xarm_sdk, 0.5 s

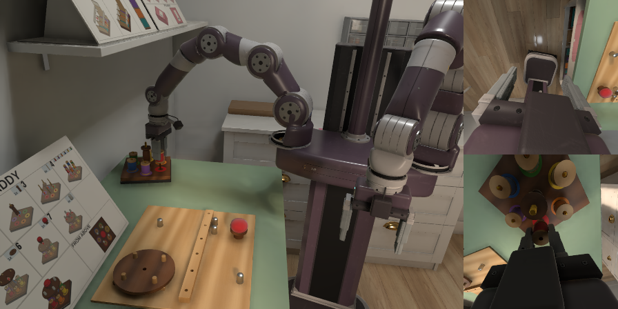R 71 -650 868, 0 -1 -100, -100 -2 0, 31. L 410 55 955, 0 0 -100, 0 -100 0, 94. Base. Camera 1037 -24 1377, -86 -31 -41, -36 93 4
right.set_servo_cartesian([70.5, -650.3, 867.8, -180.0, -0.5, -88.8])
right.set_gripper_position(281)
left.set_servo_cartesian([409.8, 55.1, 955.3, -179.9, 0.1, 0.0])
left.set_gripper_position(850)
base.move(0.0, 0.0, 0.0)

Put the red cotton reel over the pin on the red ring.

right.set_servo_cartesian([70.8, -650.1, 834.0, -180.0, -0.7, -88.8])
right.set_gripper_position(2)
left.set_servo_cartesian([409.9, 54.9, 955.3, -180.0, 0.1, 0.0])
